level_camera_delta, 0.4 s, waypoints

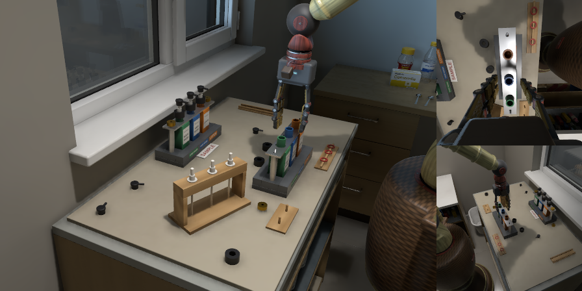R 217 481 1064, -1 100 -1, 90 0 -44, 56. Base. Camera 655, 2 47 88, 100 -3 0

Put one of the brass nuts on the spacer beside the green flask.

R478442448500455500490 B500500500
